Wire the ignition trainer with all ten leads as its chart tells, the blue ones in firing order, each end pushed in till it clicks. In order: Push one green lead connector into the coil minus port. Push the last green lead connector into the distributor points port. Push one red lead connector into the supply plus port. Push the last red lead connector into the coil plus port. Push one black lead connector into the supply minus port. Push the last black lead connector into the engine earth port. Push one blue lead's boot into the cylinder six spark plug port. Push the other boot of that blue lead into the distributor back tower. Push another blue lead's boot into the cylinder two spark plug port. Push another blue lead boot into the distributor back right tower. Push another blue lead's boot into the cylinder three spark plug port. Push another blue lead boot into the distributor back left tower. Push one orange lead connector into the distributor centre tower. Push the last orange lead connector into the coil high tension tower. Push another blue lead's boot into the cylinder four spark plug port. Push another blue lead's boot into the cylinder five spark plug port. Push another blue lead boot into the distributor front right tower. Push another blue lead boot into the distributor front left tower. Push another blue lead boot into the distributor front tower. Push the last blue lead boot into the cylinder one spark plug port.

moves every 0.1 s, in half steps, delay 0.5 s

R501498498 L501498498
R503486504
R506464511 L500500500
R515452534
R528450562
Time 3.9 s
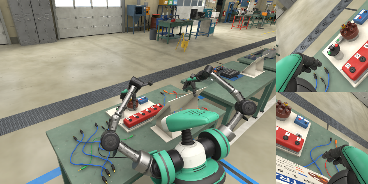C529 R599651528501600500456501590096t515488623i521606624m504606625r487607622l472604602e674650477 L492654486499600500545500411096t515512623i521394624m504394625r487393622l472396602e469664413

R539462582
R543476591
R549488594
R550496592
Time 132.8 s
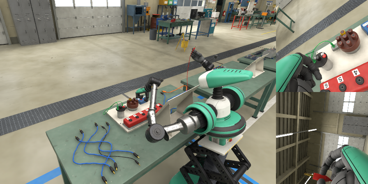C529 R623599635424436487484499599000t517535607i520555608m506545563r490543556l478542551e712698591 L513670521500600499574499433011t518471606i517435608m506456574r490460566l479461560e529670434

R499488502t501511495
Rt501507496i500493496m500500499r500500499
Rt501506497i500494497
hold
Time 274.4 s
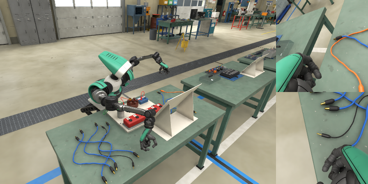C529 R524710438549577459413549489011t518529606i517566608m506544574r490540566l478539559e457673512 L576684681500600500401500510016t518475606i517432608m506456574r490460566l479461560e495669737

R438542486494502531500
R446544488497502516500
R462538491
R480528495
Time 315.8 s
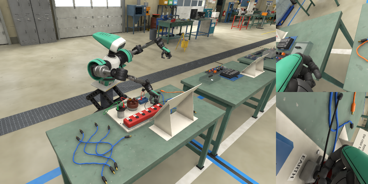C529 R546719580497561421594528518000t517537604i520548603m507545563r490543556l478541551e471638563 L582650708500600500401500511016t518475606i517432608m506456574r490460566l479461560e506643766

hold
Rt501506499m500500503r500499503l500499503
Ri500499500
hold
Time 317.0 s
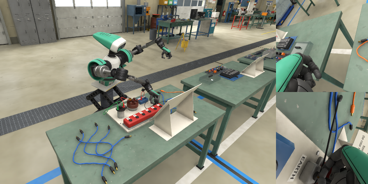C529 R546719581498561421594527518000t517538606i520549606m507544569r490541562l478540556e472638563 L582650708500600500401500511016t518475606i517432608m506456574r490460566l479461560e506642766

Rm500500499l500500499
Rt501505497i500499498m500500501r500500501l500500501
Rt501496499i499508500m499500504r500499504l501499503
Rt500489501i498516501m499500506r500500504l501498503
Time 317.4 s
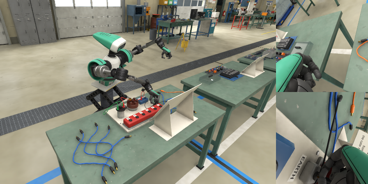C529 R546719581498561421594527518000t517539606i520549607m507544568r490542560l479540555e472638563 L582650708500600500401500511016t518475606i517432608m506456574r490460566l479461560e506642766

Rt500489501i498515501m500500502r499501503l500499503
Rt499491502i498510501m500500502r500500502 L500500500
Rt500496500m500500502l500500502
hold
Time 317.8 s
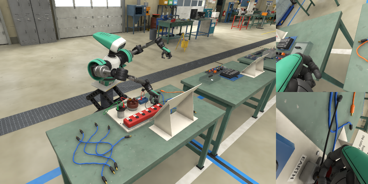C529 R546719581498561421594527518000t517539606i520551606m507544569r490541561l479540555e472638563 L582650708500600500401500511016t518475606i517432608m506456574r490460566l479461560e506642766

R500498500r500499501
R504494495501502498500
R506490492502504496500r500499501
R505488494501504494500
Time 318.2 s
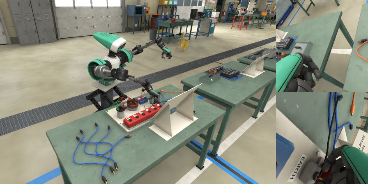C529 R546719581498561421594527518012t517527607i518566608m506543573r490541564l478539559e472638563 L582650708500600500401500511016t518475606i517432608m506456574r490460566l479461560e506642766

R502488496501502494500
hold
hold
hold
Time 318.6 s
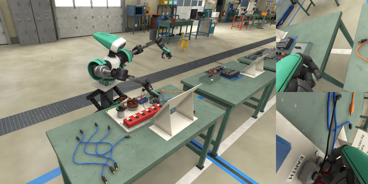C529 R547718580497561421595526517013t517527607i517567608m506543574r490540565l479539559e471638563 L582651708500600500401500511016t518475606i517432608m506456574r490460566l479461560e506642766

R501500498500502500500
hold
Rt500502500i500499500
Rt500505500i500495501
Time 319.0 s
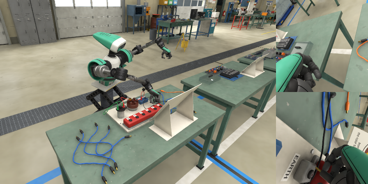C529 R547716580499562421596524517013t517527607i518567608m506543574r490540566l479539559e471637563 L582650708500600500401500511016t518475606i517432608m506456574r490460566l479461560e506642766

Ri500495500
R499500497i500495500
Rt500502500i501495500
Ri501495500
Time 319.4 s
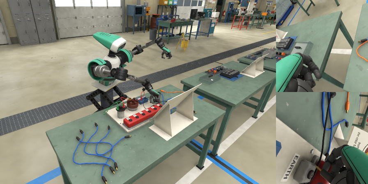C529 R547716580498562421596524516013t517527607i518566608m506543574r490540566l479539559e471637563 L582651708500600500401500511016t518475606i517432608m506456574r490460566l479461560e506642766

Rt500502500i501495500
Rt500503500i500495500
Rt500503500i500495500
Rt500503500i500495500
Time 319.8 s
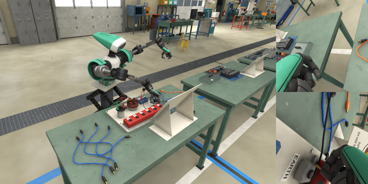C529 R547716580498562421596524516005t517532607i518561608m506543574r490540566l479539559e471637563 L582650708500600500401500511016t518475606i517432608m506456574r490460566l479461560e506642766

Rt500503500i501495499
Rt500503499i501495498
Rt500500499i500503499
Rt500494501i498512500
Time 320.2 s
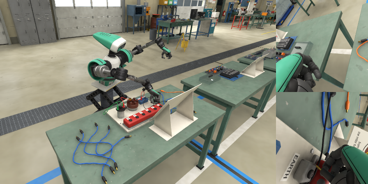C529 R547716580498562421596524516000t518535607i519555608m506543574r490540566l479539559e471637563 L582651708500600500401500511016t518475606i517432608m506456574r490460566l479461560e506642766

Rt500492501i498513500
hold
Rt500497499
hold
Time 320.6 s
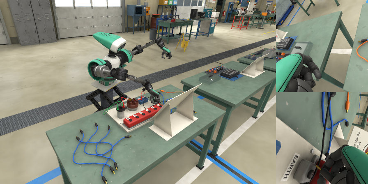C529 R547716580498562421596524516000t518538606i519551607m506543574r490540566l479539559e471637563 L582651708500600500401500511016t518475606i517432608m506456574r490460566l479461560e506642766

hold
R498496499502504496500
R499492497504508491500
R497490496506510487500
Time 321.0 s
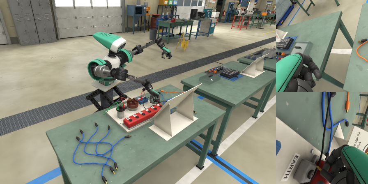C529 R547716580498562421596524516008t518530607i518563607m506544574r490540566l479539559e471637563 L582650708500600500401500511016t518475606i517432608m506456574r490460566l479461560e506642766

R497490496506512487500
R497490496506512487500i500502501
R497492496506512487500i499502501
R498492495506512487500
R498492495506512487500i499502501
